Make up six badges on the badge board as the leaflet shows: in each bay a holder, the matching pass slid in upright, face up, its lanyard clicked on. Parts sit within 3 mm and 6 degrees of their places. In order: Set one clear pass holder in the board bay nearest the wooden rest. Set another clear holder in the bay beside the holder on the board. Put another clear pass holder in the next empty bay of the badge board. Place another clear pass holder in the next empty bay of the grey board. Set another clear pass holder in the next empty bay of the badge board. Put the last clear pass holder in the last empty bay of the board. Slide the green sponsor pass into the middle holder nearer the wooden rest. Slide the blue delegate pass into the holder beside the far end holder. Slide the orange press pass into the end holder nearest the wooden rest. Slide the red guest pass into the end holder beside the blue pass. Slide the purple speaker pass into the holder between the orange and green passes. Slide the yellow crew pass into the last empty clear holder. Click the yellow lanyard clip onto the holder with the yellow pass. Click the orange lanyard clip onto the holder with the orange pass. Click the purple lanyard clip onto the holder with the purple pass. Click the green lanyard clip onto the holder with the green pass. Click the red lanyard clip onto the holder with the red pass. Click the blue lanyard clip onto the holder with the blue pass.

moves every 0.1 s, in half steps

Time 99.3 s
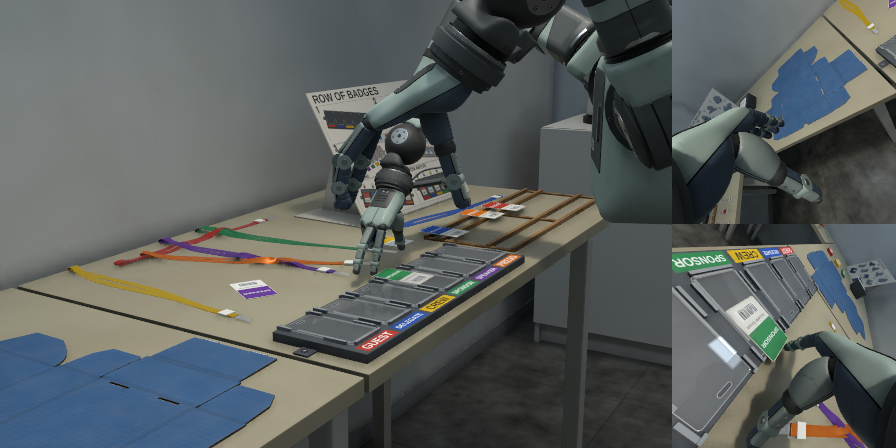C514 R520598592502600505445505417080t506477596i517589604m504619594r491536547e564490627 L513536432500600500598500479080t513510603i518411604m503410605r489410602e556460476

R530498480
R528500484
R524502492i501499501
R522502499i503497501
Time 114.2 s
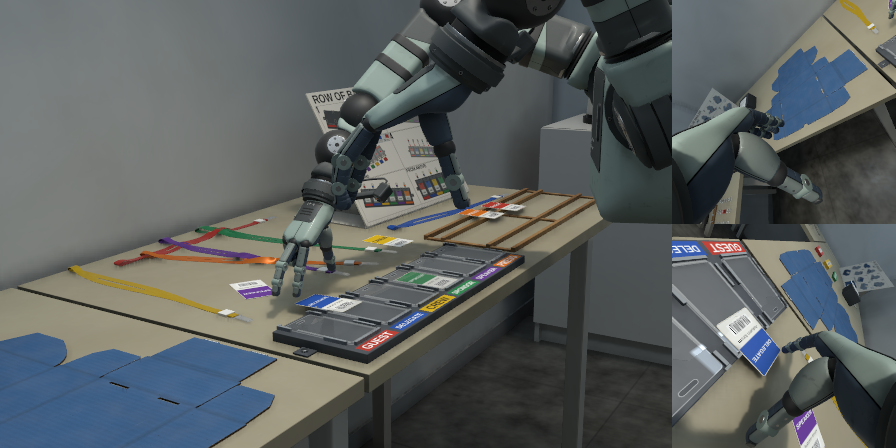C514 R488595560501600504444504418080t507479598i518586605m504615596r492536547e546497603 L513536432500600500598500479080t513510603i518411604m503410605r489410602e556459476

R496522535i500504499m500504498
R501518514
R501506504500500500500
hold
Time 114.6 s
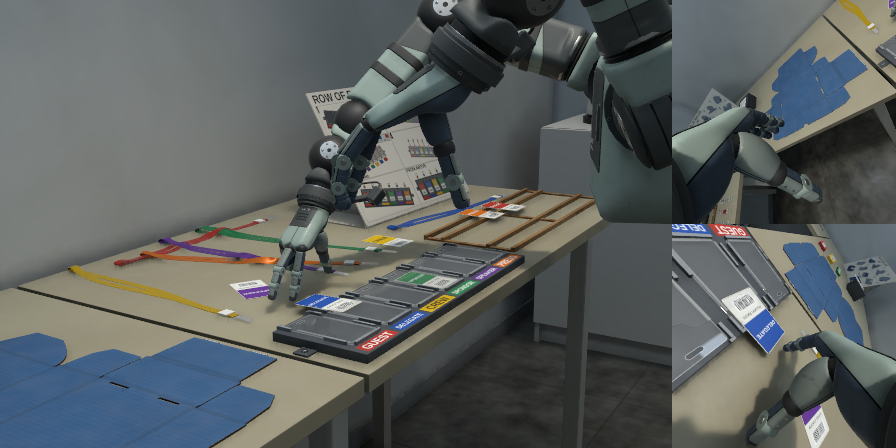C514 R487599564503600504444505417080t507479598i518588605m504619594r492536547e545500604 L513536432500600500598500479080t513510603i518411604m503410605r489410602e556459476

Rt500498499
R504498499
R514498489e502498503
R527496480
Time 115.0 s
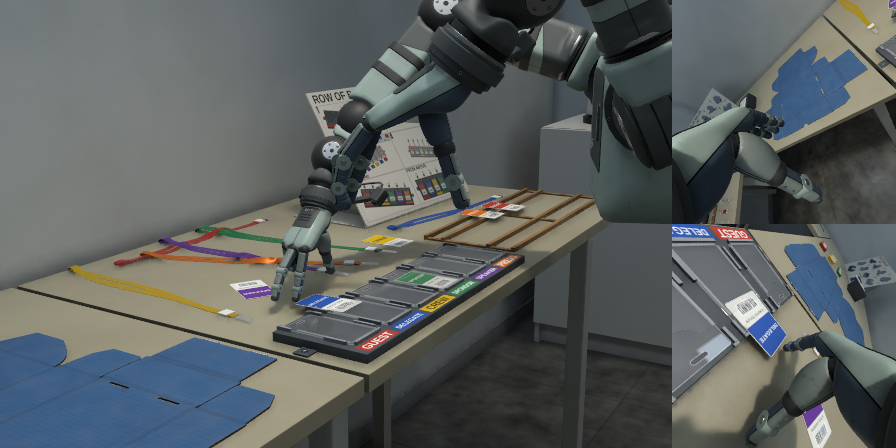C514 R489599563503600504444505417080t507479598i518588605m504619594r492536547e545500604 L513536432500600500598500479080t513510603i518411604m503410605r489410602e556459476

R534496472
R537496470
R539496469
R540496473
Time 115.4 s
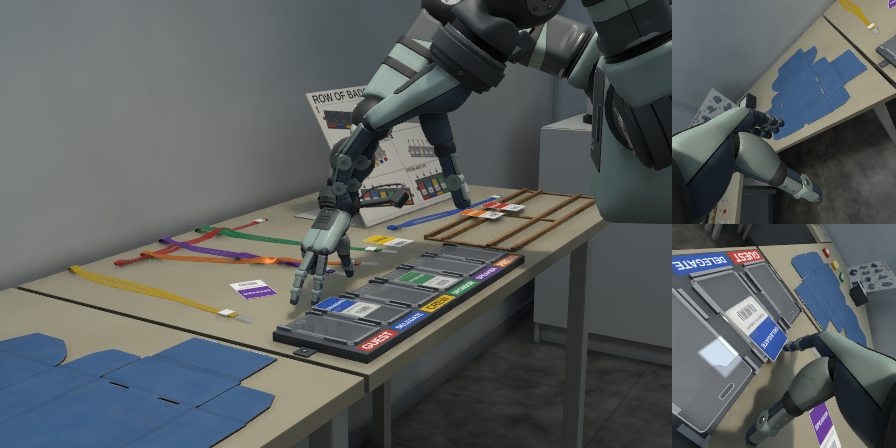C514 R497598556503600505444505417080t507479598i518588605m504619594r492536547e546497603 L513536432500600500598500479080t513510603i518411604m503410605r489410602e556459476

R536498478
R531500485
R525502494
R521504502i503502499
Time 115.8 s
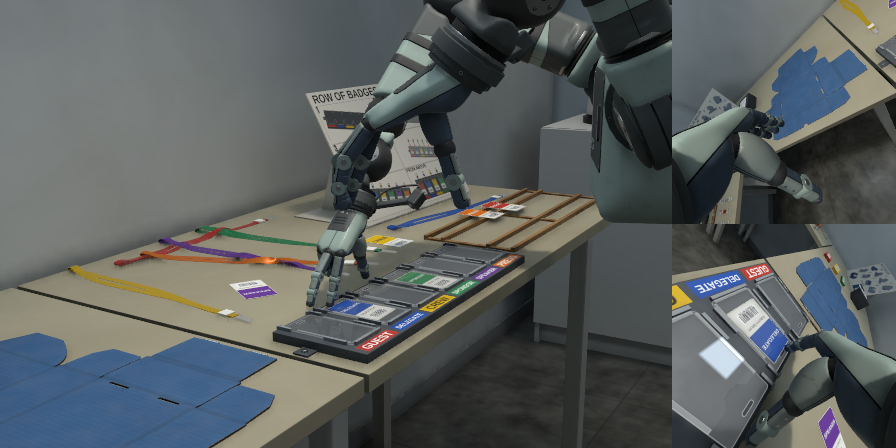C514 R502598554502600504444505417080t507479598i516589604m504619594r492536547e547494602 L513536432500600500598500479080t513510603i518411604m503410605r489410602e556459476

R520504503i504503499
R518504504
R517504503i504502499
R514502499i503499500
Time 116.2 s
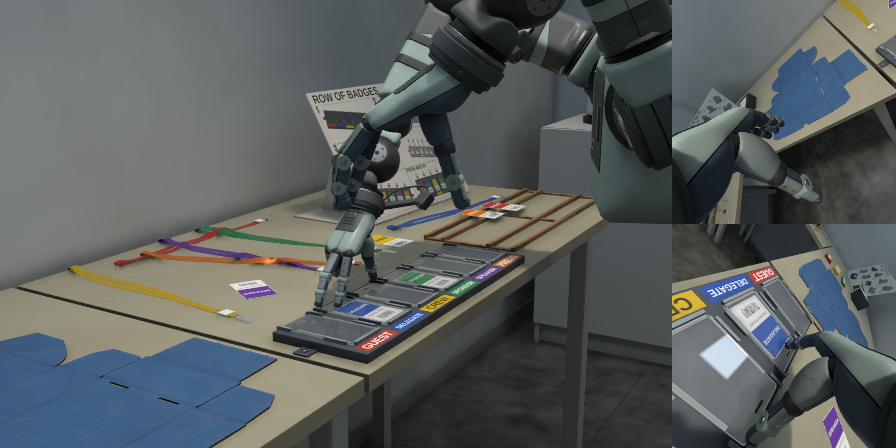C514 R505598554502600504444505417080t507478598i519592603m504619594r492536547e548493603 L513536432500600500598500479080t513510603i518411604m503410605r489410602e556459476

R510502500i502497501
R505500504i500497501
R500490507i499498501
R497480512i498500500
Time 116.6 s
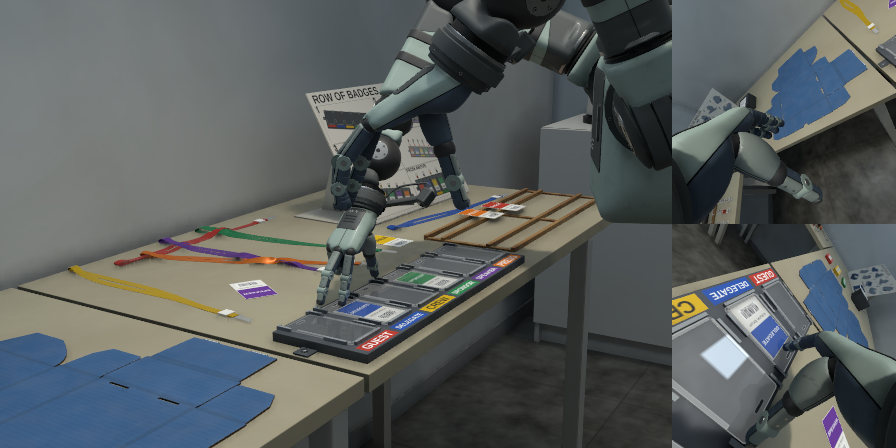C514 R505597554503600504444505417080t507478598i519588605m504619594r492536547e548493603 L513536432500600500598500479080t513510603i518411604m503410605r489410602e556459476

R496482511i497502499
Ri499501499
hold
hold
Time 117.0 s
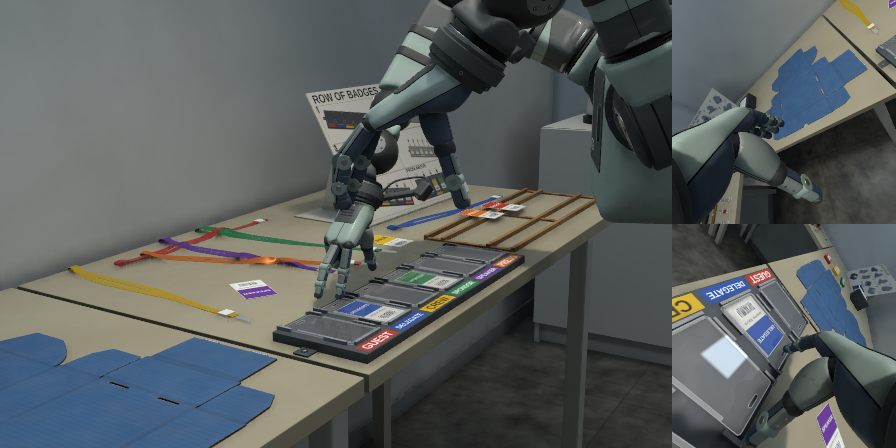C514 R504595555503600504444505417080t507478598i517586605m504619594r492536547e549491603 L513536432500600500598500479080t513510603i518411604m503410605r489410602e556459476

R513486520t506513506i503499500m501480509r500498509
R527472543t506516507i503497500m501465511
R540470567t505518506i502494500m501465509
R550478585498500501500t502515503i501493499m501476503
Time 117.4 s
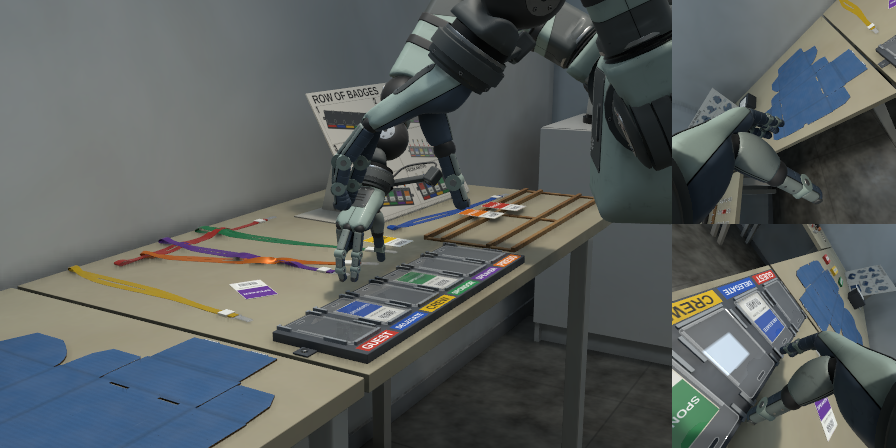C514 R510591565503600505444505417075t513495605i519579607m505585605r492534555e555487609 L513536432500600500598500479080t513510603i518411604m503410605r489410602e556459476

R556488593t500512500m501488500e553486575
R556494593t500510500i500495499m500491500
R555498594497500500500t500508500m500495500
R555498594t500503500i500496500m500495500
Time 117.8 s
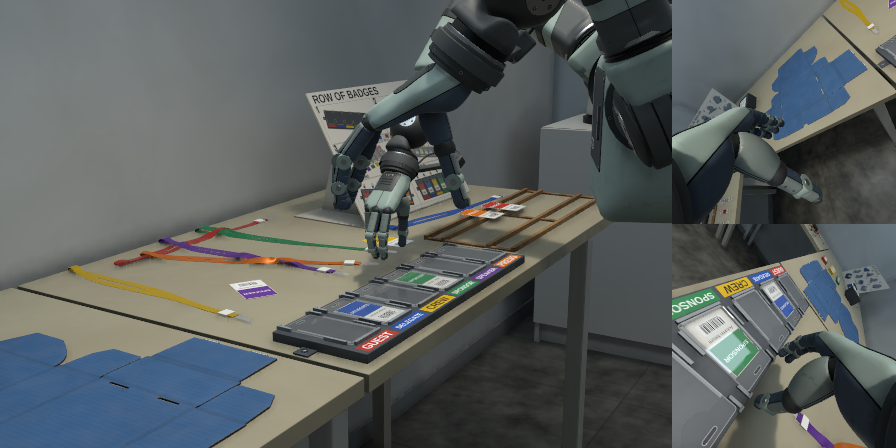C514 R522590585502600503444503417055t513507605i520573605m505575605r492534556e567484625 L513536432500600500598500479080t513510603i518411604m503410605r489410602e556459475

R555498591498500501500i501500500m500499500
R555498591t500510499i500495500m500495500r500500499
R555500591t500501500i500499500m500499500r500500499
R553500592500500500500t500504500i500497500m500497500
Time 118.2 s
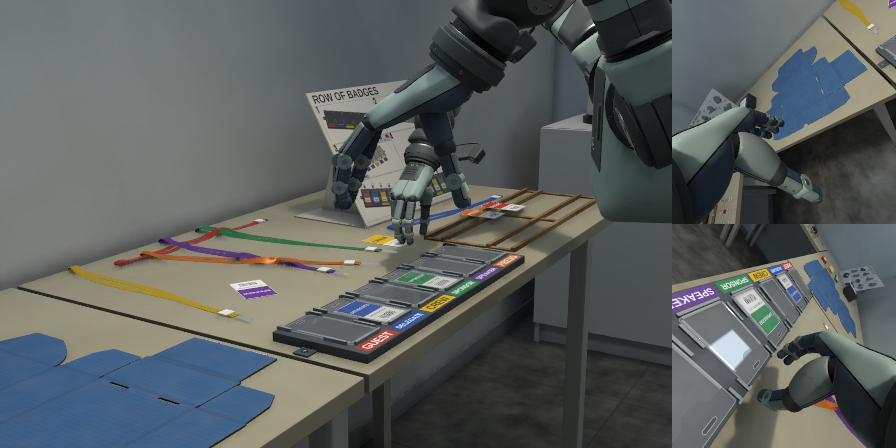C514 R533589605501600502444502417047t513511604i520570605m505571605r492534555e581483636 L514536432499600500598500479080t513510603i518411604m503410605r489410602e556459475

R553500592498500501500t500497500i500501500m500499500r500500501
R556500593i500500499r500500501
R556500593i500501500
R553498592500500500500
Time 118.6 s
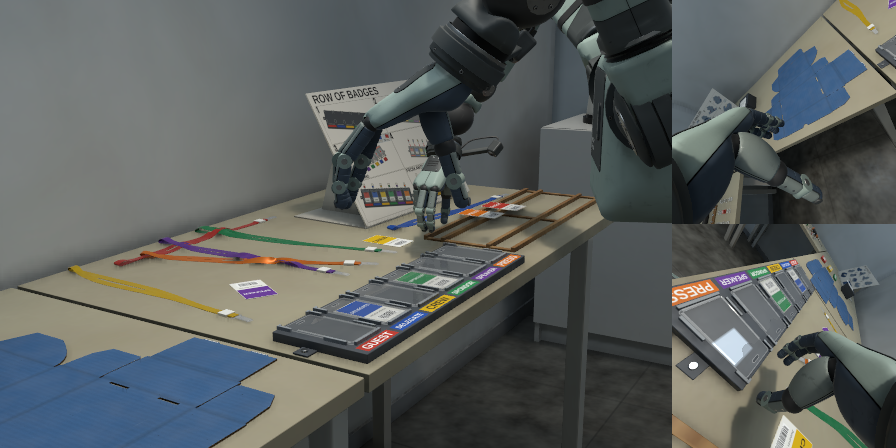C514 R544590625500600501444501417049t513509604i520571605m505570605r492534556e594484642 L514536432499600500598500479080t513510603i518411604m503410605r489410602e556459475

R553498592497500500500t500499500
R554500590i500499500
R555504591e514510509
R553508588500500500500e499514508
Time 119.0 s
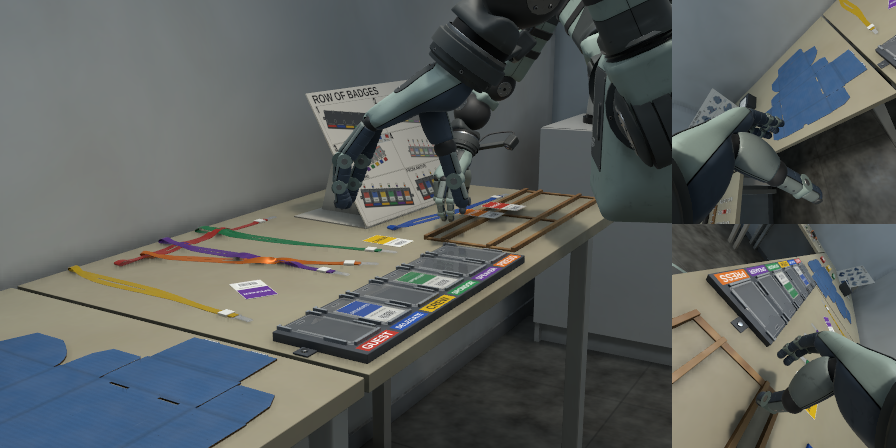C514 R556590644500600500444500417049t513509604i520570605m505570605r492534556e601485644 L514536432499600500598500479080t513510603i518411604m503410605r489410602e556459475

R542514571e497522512
R531518549500500500500e502526516
R516512525e503516510
Re500506503
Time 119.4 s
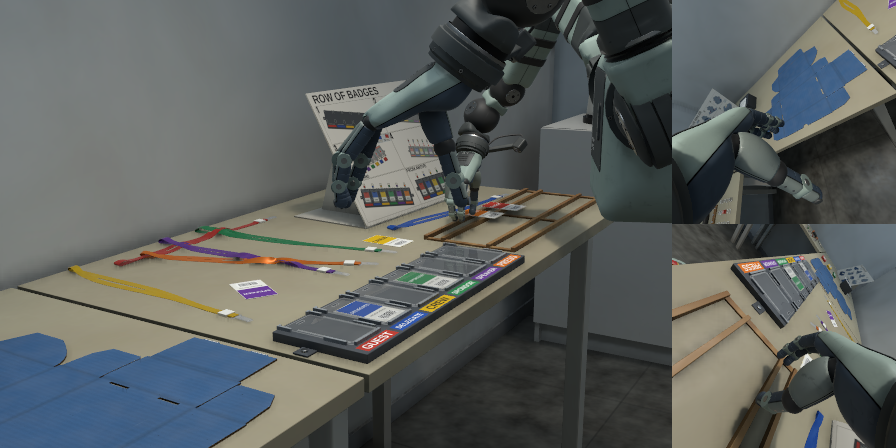C514 R561593654500600499444499417049t513509604i520570605m505570605r492534556e602489647 L513536433499600499598500479080t513510603i518411604m503410605r489410602e556459476

R502498499
hold
B500499500
B500492500
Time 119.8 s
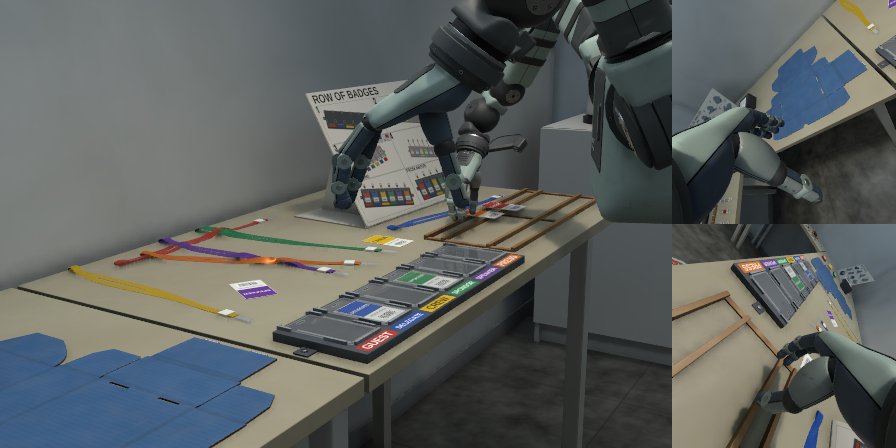C514 R561593654500600500444500417049t513509604i520570605m505570605r492534556e602489647 L513536433500600500598500479080t513510603i518411604m503410605r489410602e556460476

B499480500
B498466500
R504504509498500501500 B497454500
B497446499
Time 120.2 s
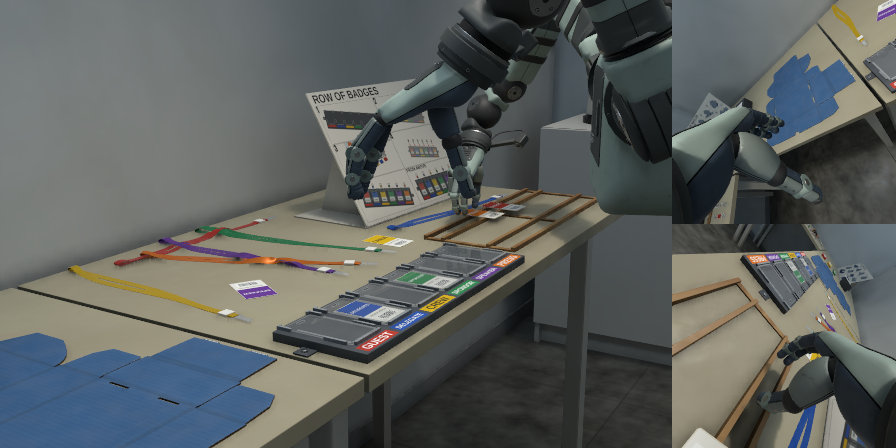C514 R565593669500600500444500417049t513509604i520570605m505570605r492534556e605490659 L517536447500600500598500479080t513510603i518411604m503410605r489410602e559459488

B497445499
B498449499
B498456500
B499468500
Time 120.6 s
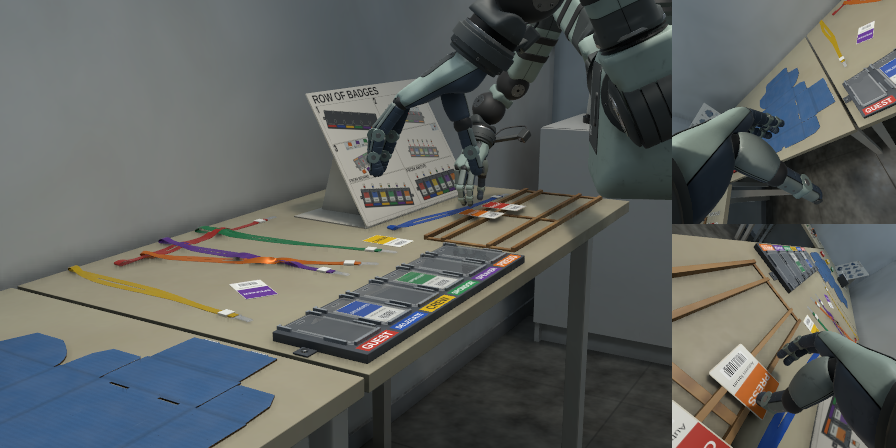C514 R571593690500600499444499417049t513509604i520570605m505570605r492534556e611489680 L523536469499600499598500479080t513510603i518411604m503410605r489410602e565460509

B499483500
hold
hold
R501496494
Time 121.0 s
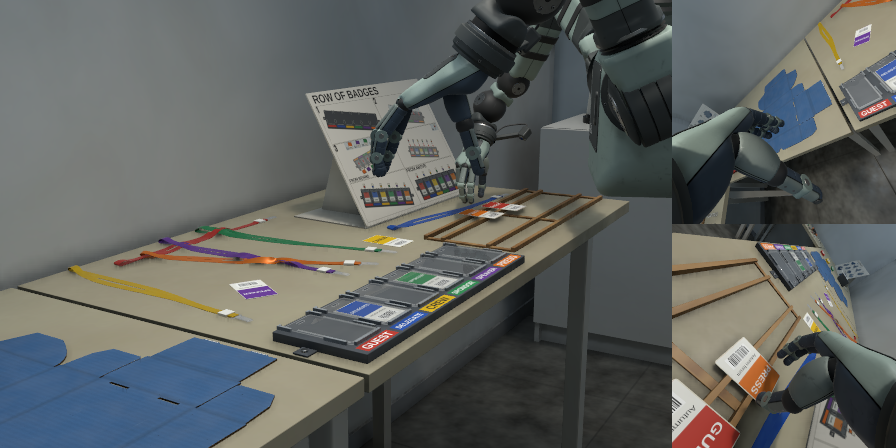C514 R571593691500600500444500417049t513509604i520570605m505570605r492534556e612489684 L523537469500600500598500479080t513510603i518411604m503410605r489410602e566460513

hold
hold
hold
hold
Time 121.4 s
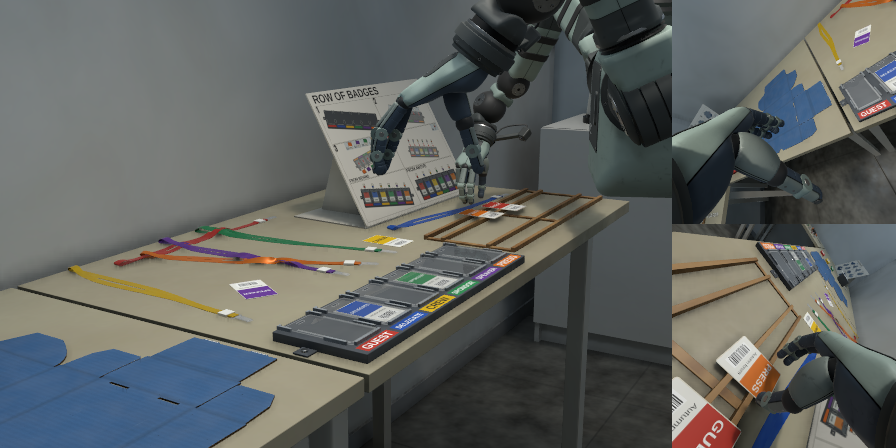C514 R571593692500600499444499417049t513509604i520570605m505570605r492534556e612489684 L523536471499600499598500479080t513510603i518411604m503410605r489410602e566460513

hold
R498506491
R497512490
R498510491
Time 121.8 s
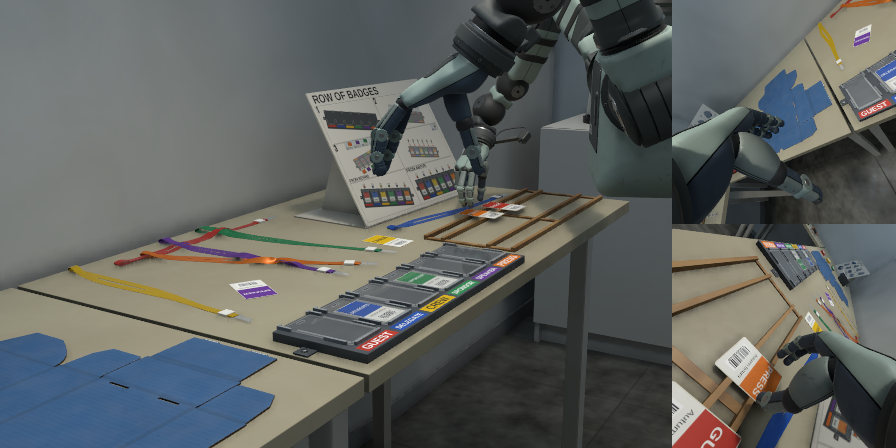C514 R571595690500600499444499417049t513509604i520570605m505570605r492534556e612490685 L523536470499600500598500479080t513510603i518411604m503410605r489410602e566460513

hold
hold
R502498499
R502500499
R503512500
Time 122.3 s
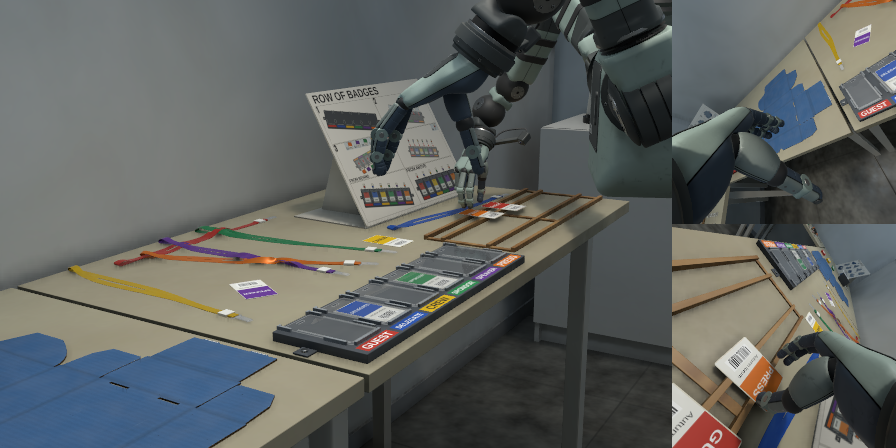C514 R571595690500600499444499417049t513509604i520570605m505570605r492534556e611490685 L523536470499600500598500479080t513510603i518411604m503410605r489410602e566460513

R503522500
R503520500
R500512500
R500510497
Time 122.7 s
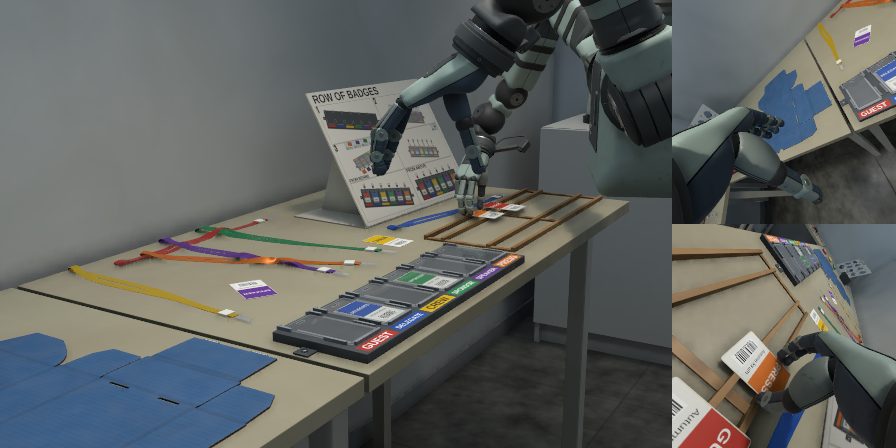C514 R570599690500600499444499417049t513508604i520570605m505570605r492534556e611494686 L523536470499600500598500479080t513510603i518411604m503410605r489410602e566460513

R503510498
R503510498
hold
hold
Rt500502500m500502501
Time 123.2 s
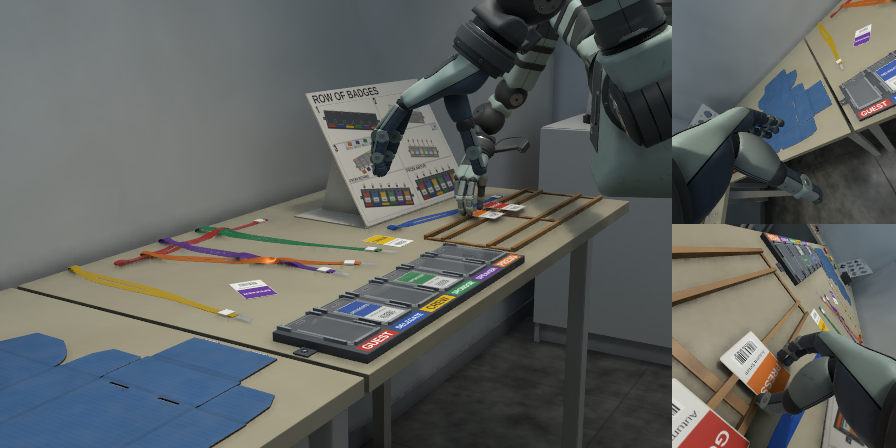C514 R570599690500600500444500417050t513507604i520570605m505569605r492534556e610494686 L523536470499600500598500479080t513510603i518411604m503410605r489410602e566460513

Rt500503500i500498500m500499501
Rt500506500i500495500m500495501
Rt500510500i500492500m500492501
Rt500513500i500495500m500490500
Ri500495500m500495500
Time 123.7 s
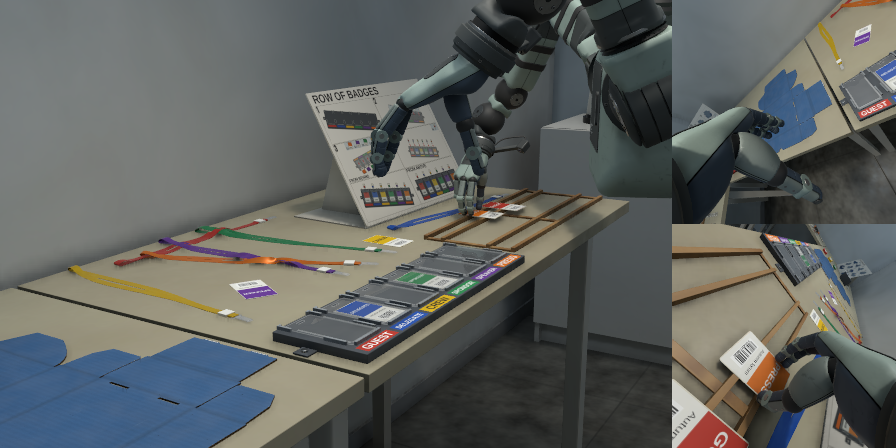C514 R570599690499600500444500417040t513511604i520563605m505564605r492534556e610494686 L523536470499600500598500479080t513510603i518411604m503410605r489410602e566460513

Rt500505500i500495500
Rt500502500i500499500m500498500
Rt500507499i500497499m500496499r500500498
Rt501512499i499495499m500494499
Rt501513498r500500497
R506510501m500494499
Rr500500498
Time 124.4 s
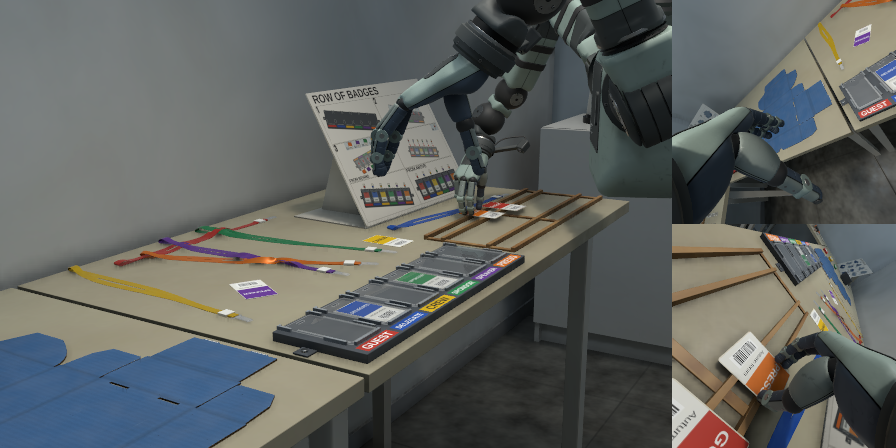C514 R570599690500600500444500417039t513511604i520562605m505564605r492534552e610494686 L523536470499600500598500479080t513510603i518411604m503410605r489410602e566460513

Rr500500498
hold
Rr500500498
hold
R506506501t501513499r500500498
R506500501
R504496499r500501498
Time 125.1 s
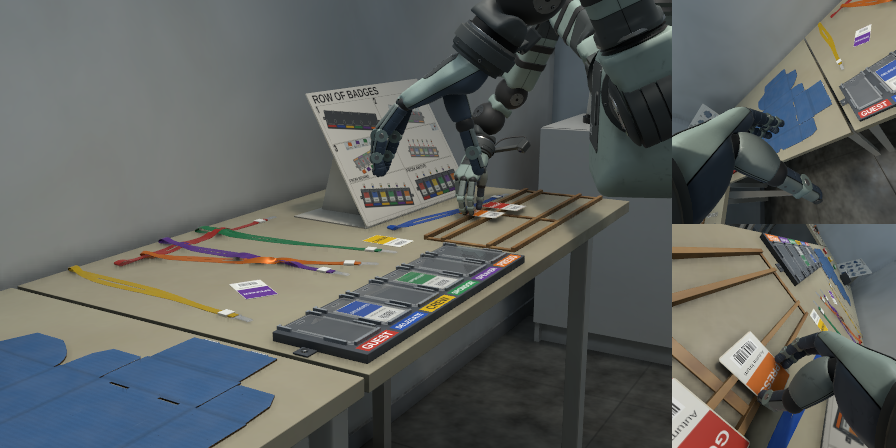C514 R570599690500600500444499417039t512511604i520562605m505564605r492534549e610494686 L523536470500600500598500479080t513510603i518411604m503410605r489410602e566460513

R504490499
R502476499
R502468499
R502478499r500501499
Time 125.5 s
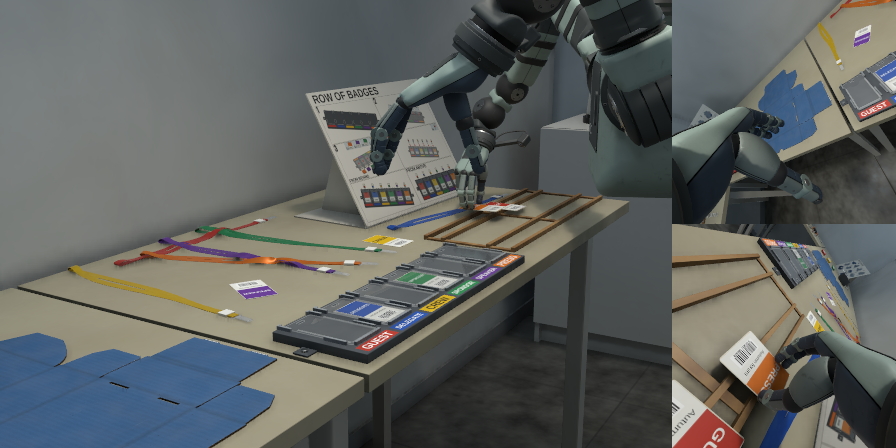C514 R571595690500600499444499417039t512511605i520562605m506564605r492535548e611491685 L523536470499600500598500479080t513510603i518411604m503410605r489410602e566460513

hold
R500498497
hold
R499498496
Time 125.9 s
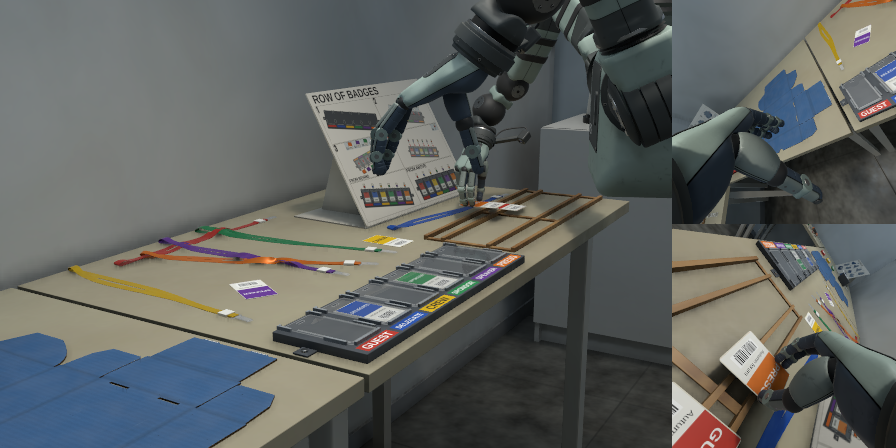C514 R571594690500600499444499417039t512511605i520562605m506564605r492536547e611490684 L523536470499600500598500479080t513510603i518411604m503410605r489410602e566460513

R491490477501500502500
R478484454
R463482430
R455488412501500502500
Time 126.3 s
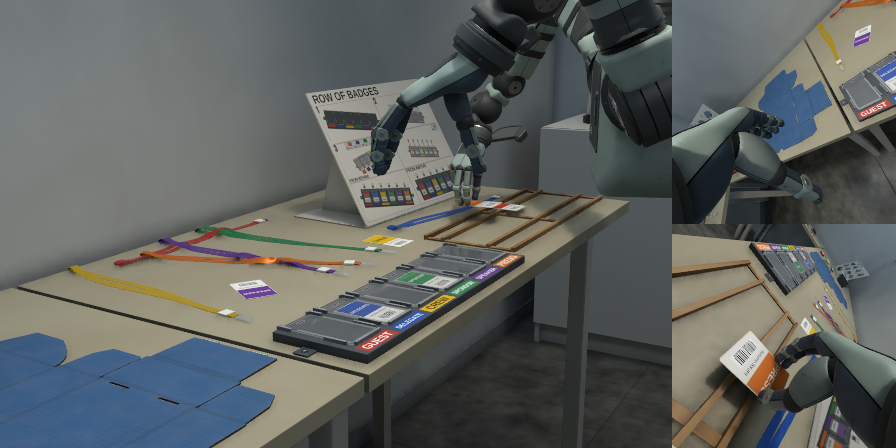C514 R566592682499600500444499417039t512511605i520562605m506564605r492536547e609486682 L523536470499600500598500479080t513510603i518411604m503410605r489410602e566460513

R453492406e475484483
R451496407502502503500
R451498407
R453498406502500503500
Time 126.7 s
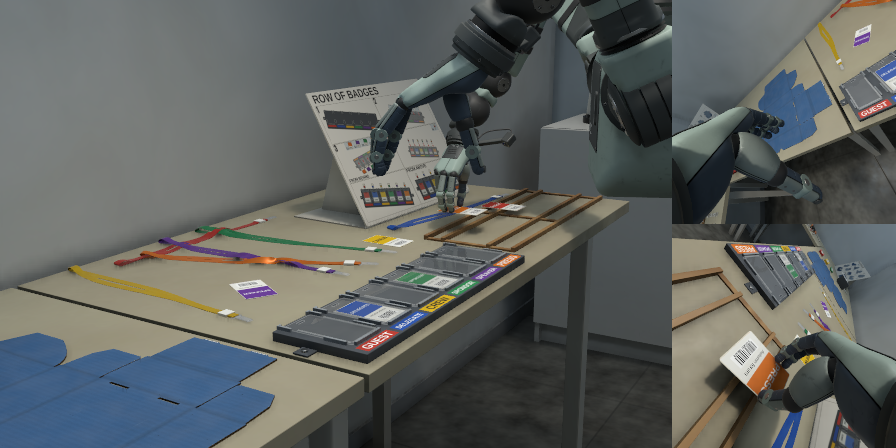C514 R555591662498600501443500418039t512511605i520562605m506564605r492536547e602483678 L523536470499600500598500479080t513510603i518411604m503410605r489410602e566460513

R450498405501500504500
R451498407
R451498407502500503500
R453500406
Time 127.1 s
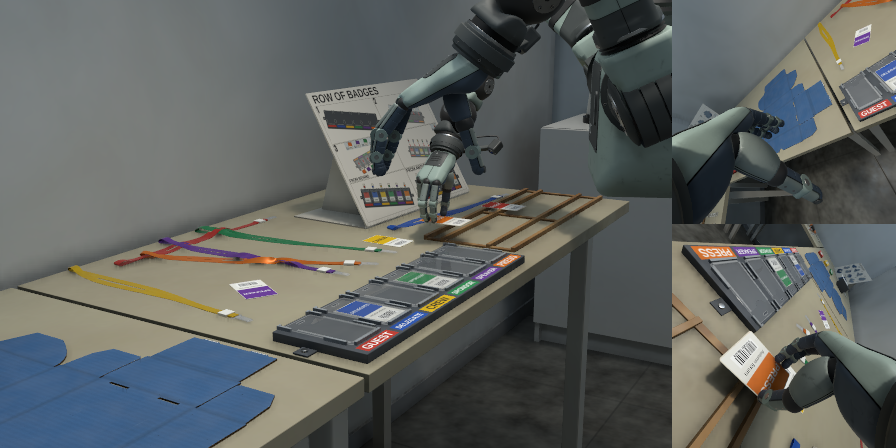C514 R544591642496600503443500418039t512511605i520562605m506564605r492536547e591483672 L523536470500600500598500479080t513510603i518411604m503410605r489410602e566459513

R454504407501502504500
R455508412
R463514430
R473518450501500502500
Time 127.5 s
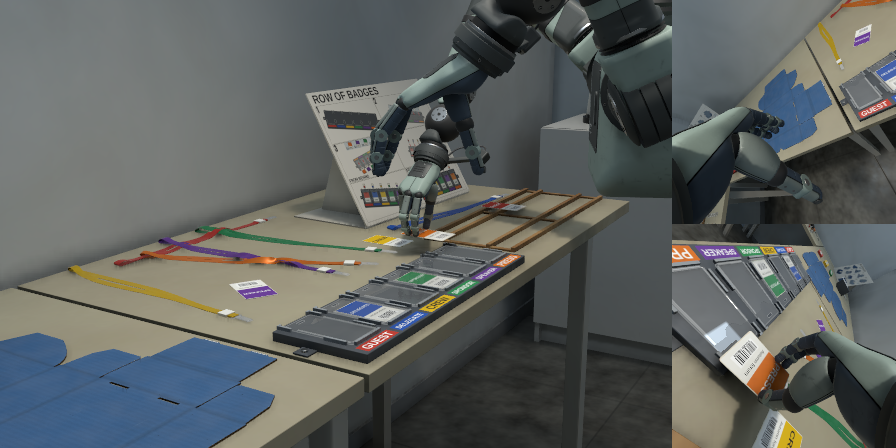C514 R535593624495600503443499418039t512511605i520562605m506564606r492536547e578485663 L523536470500600500598500479080t513510603i518411604m503410605r489410602e566459513

R487512475
hold
R503500500498500501500
hold
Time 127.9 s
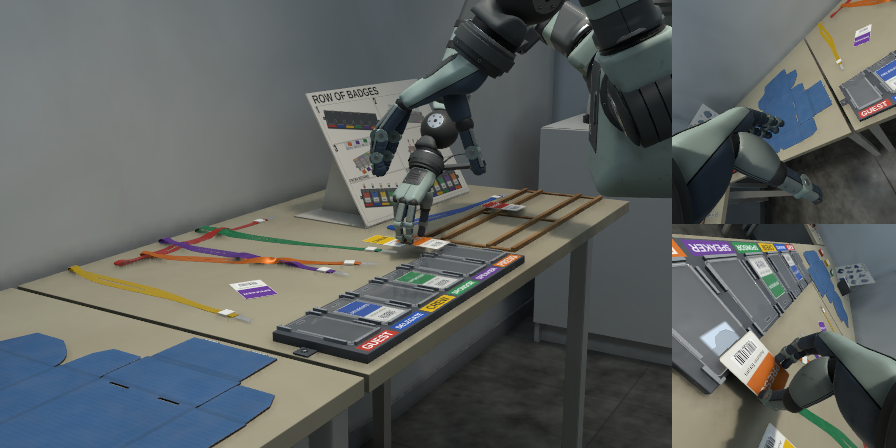C514 R533595620494600503443499418039t512511605i520562605m506564606r492536547e574486661 L523536470499600500598500479080t513510603i518411604m503410605r489410602e566459513

hold
R504506502
R510512503
R511510502
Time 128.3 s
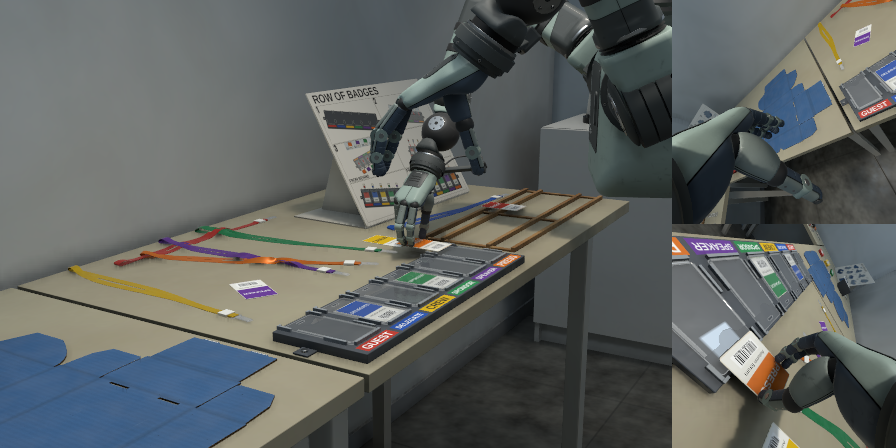C514 R533596621494600503443499418039t512511605i520562605m506564606r492536547e574487662 L523536470500600500598500479080t513510603i518411604m503410605r489410602e566459513

R509506498
R509502496
R511500492
R514500492
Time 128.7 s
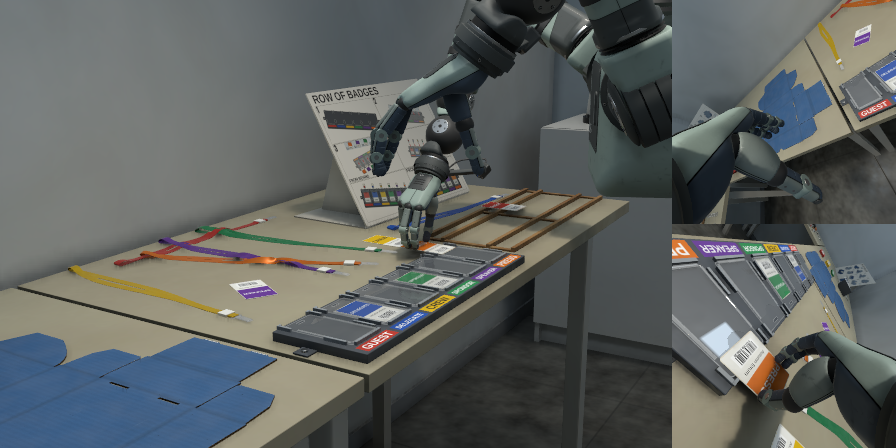C514 R535597620494600503443499418039t512512605i520562605m506564606r492536547e574488662 L523536470500600500598500479080t513510603i518411604m503410605r489410602e566459513

R516500491
R516498491
R516498491
hold
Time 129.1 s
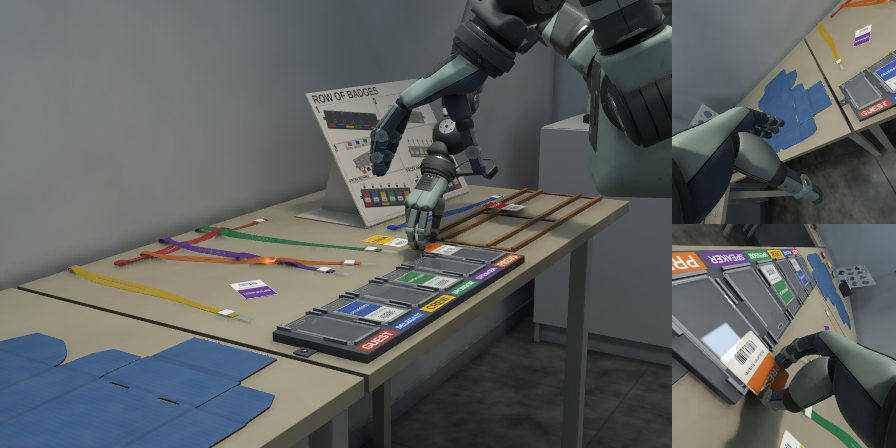C514 R538597618494600503443499418039t512512605i520562605m506564606r492536547e574487662 L523536470500600500598500479080t513510603i518411604m503410605r489410602e566459513

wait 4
R502500499
hold
hold
hold
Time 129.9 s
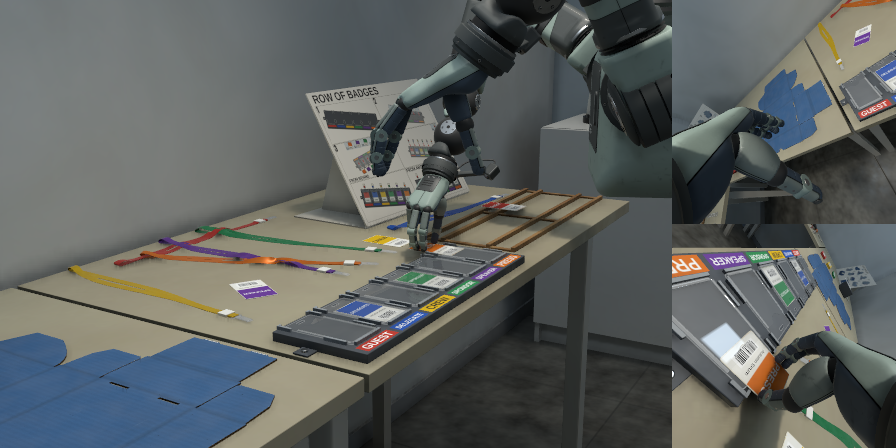C514 R538597618494600503443499418039t512512605i520562605m506564606r492536547e574488662 L523536470500600500598500479080t513510603i518411604m503410605r489410602e566459513

Rt498490500i500506501m501506501
Rt498493501
Rt497488500i499506501
Rt498488499i499506500m499506501
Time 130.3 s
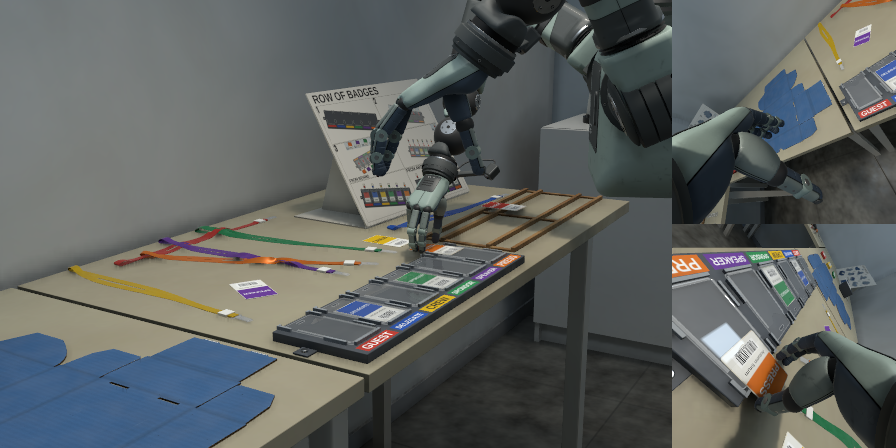C514 R538597618494600503443499418053t510503605i519568606m507570607r492536547e574488662 L523536470500600500598500479080t513510603i518411604m503410605r489410602e566459513

Rt498488498i498506500m498506501
Rt498489498i499506500m498506501
Rt499491498i499504500m499506500
Rt499491497i499504500m499506500
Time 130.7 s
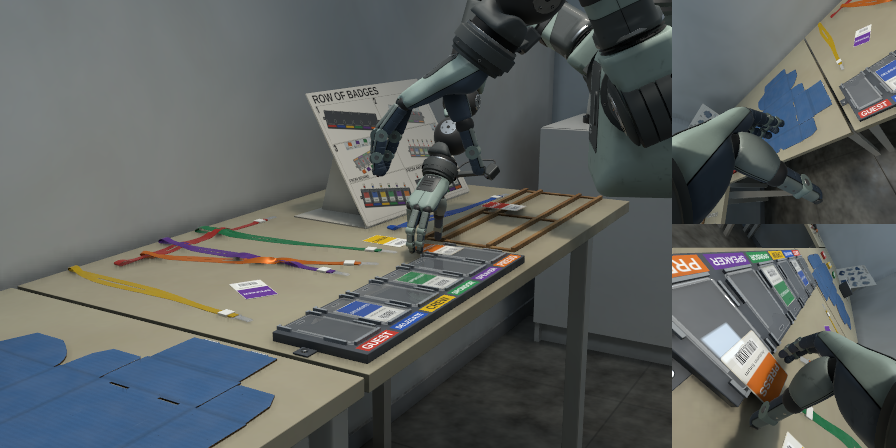C514 R538597618494600503443499418074t508489603i518574606m505577607r492536547e574488662 L523536470500600500598500479080t513510603i518411604m503410605r489410602e566459513

Rt499490496m499506500
Rt499491496i500503500m499506500
Rt499493497i500503500m500506500
Rt499495497m500506499
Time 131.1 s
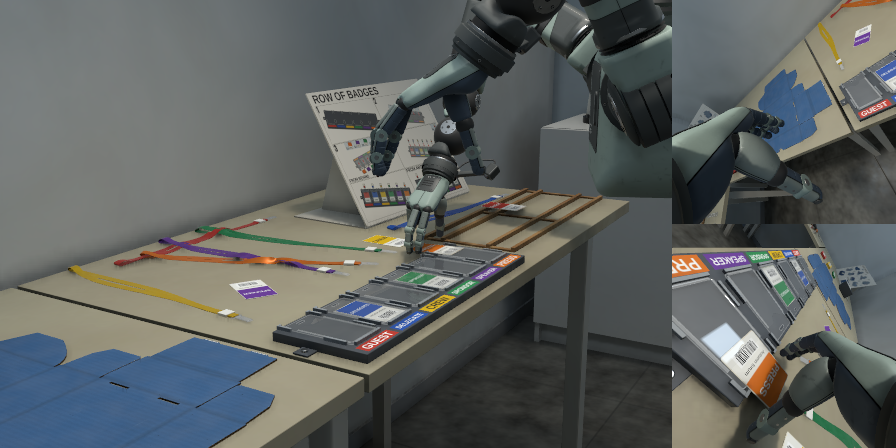C514 R538597618494600503443499418080t507482600i517578606m504585608r492536547e574488662 L523536470500600500598500479080t513510603i518411604m503410605r489410602e566459513

R502498499t499496497i500506499m500518495
R502490499i500506499m500518495
R502482503i500506499m500518494
R497486522500498497500i500505499m500516492
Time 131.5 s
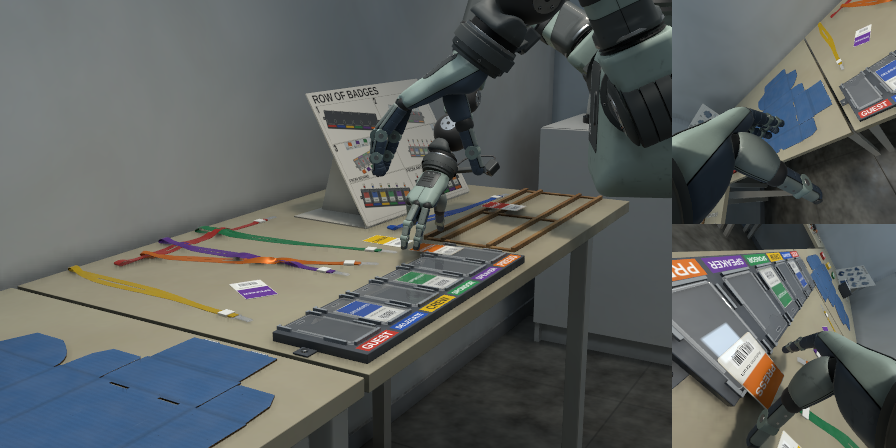C514 R538595618494600503443499418080t506477596i517585605m504605602r492536547e575486662 L523536470500600500598500479080t513510603i518411604m503410605r489410602e566459513

R492494543500498493500i500505499m500513493
R486500562500498490500m500510494
R485504571502498489500m500506497
R488514554501498492500m500505498
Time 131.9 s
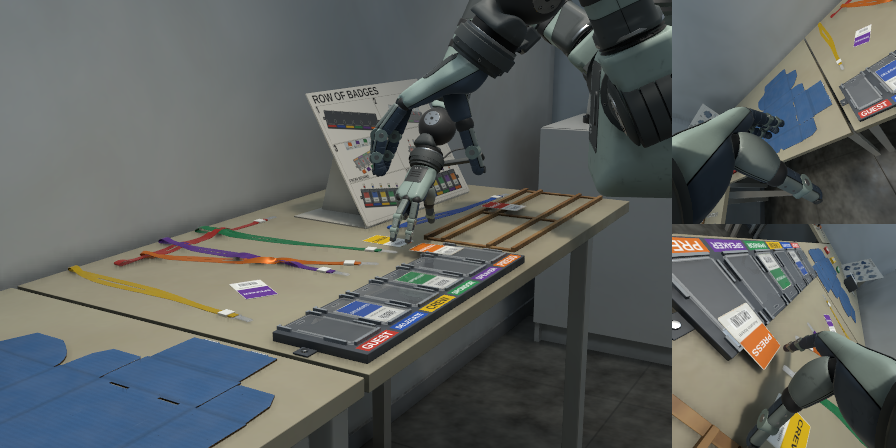C514 R535596631501600504444504417080t506477596i517588605m504618595r492536547e578486664 L523536470500600500598500479080t513510603i518411604m503410605r489410602e566459513

R494522532501500494500
R500516513
R501506504
hold
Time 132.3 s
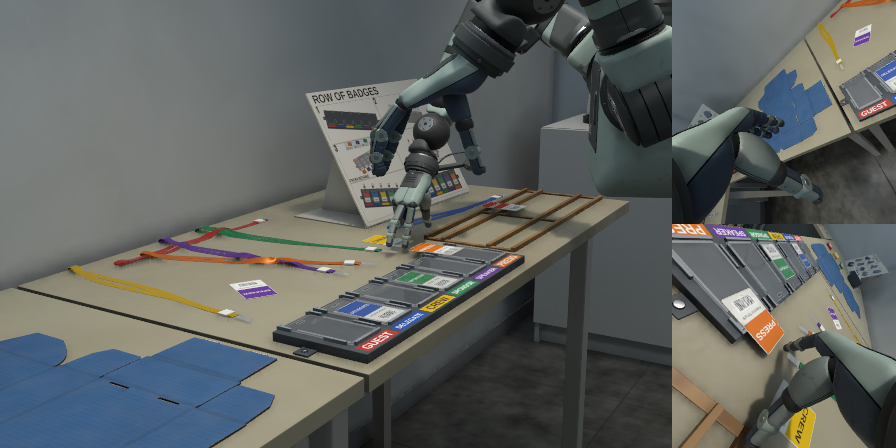C514 R535599634503600504444505417080t506477596i517588605m504620594r492536547e577488666 L523536470500600500598500479080t513510603i518411604m503410605r489410602e566459513

hold
R516498488
R528498477
R535496469e506494501
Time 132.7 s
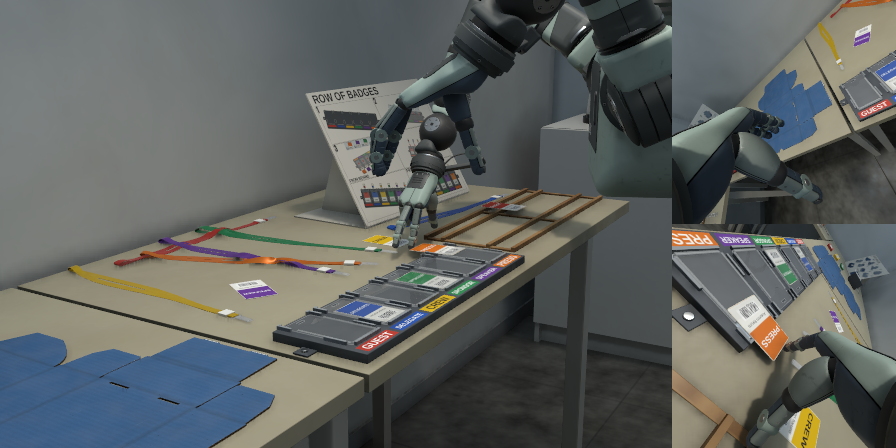C514 R538599631503600504444505417080t506477596i517588605m504620594r492536547e577488665 L523536470500600500598500479080t513510603i518411604m503410605r489410602e566459513

R536496468
R539496469
R539498471
R533498478
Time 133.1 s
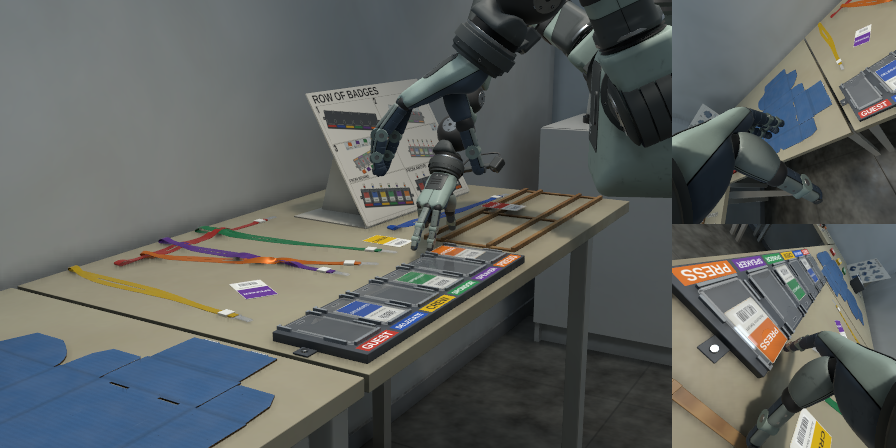C514 R546598624502600504444505417080t506477596i517588605m504620594r492536547e578486665 L523536470500600500598500479080t513510603i518411604m503410605r489410602e566459513

R528500484
R525502494i502502499
R523504501i504503499
R520504503
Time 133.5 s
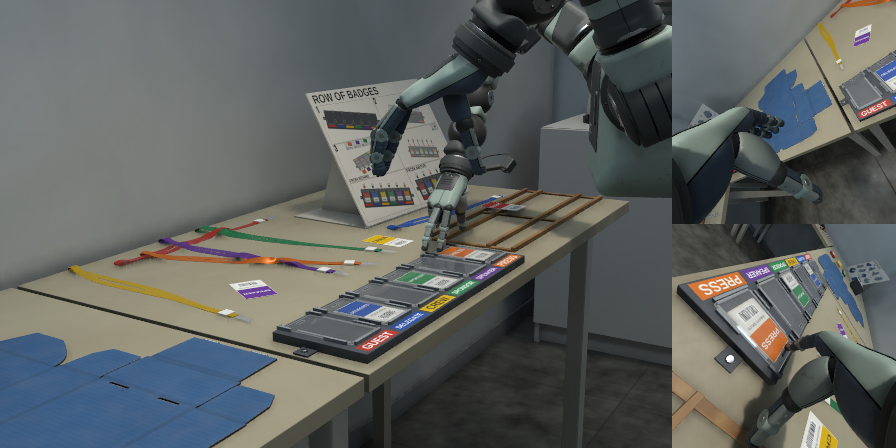C514 R550598623502600504444504417080t506477596i517590604m504620594r492536547e579486666 L523536470500600500598500479080t513510603i518411604m503410605r489410602e566459513

R518504501i504503499
R517502500i503501500
R514502499i503499501
Ri501495502
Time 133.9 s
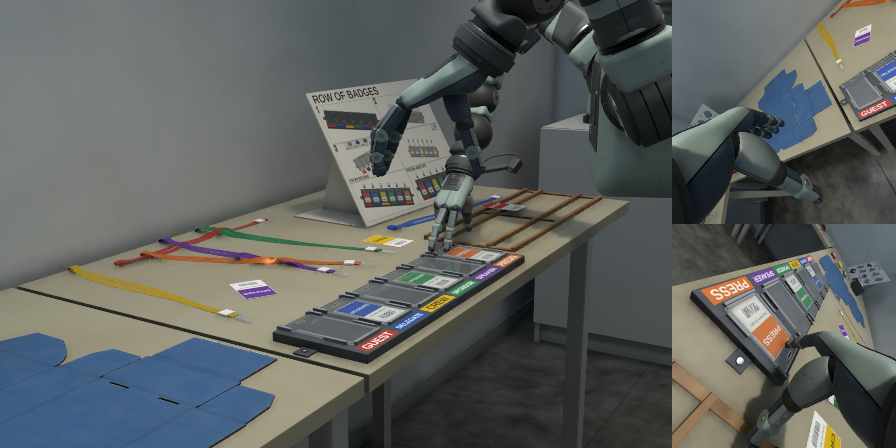C514 R552598623502600504444504417080t506477596i519593603m504620594r492536547e580486667 L523536470500600500598500479080t513510603i518411604m503410605r489410602e566459513

R503500500i500494502
R499488506i499494502
R496478511i499494502
R496482508i498500500
